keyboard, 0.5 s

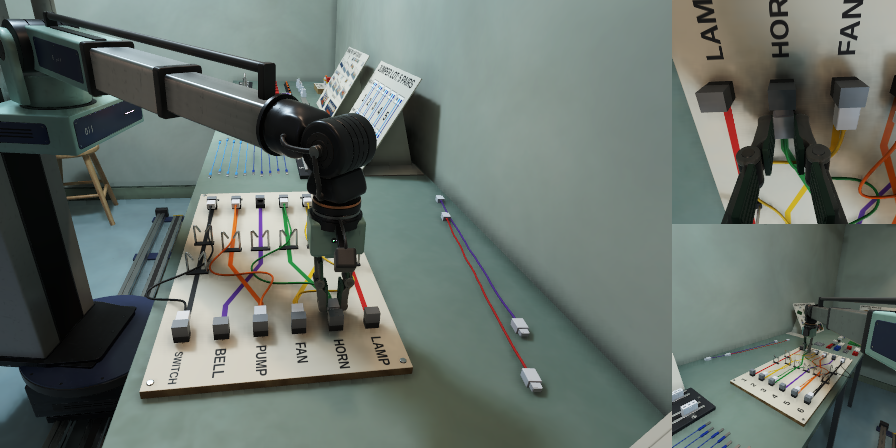R 9 375 517, 0 100 0, -99 0 -16, 16. Camera 415, 2 44 90, 100 -4 0

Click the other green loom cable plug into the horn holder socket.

> d2 f1 s11 x16
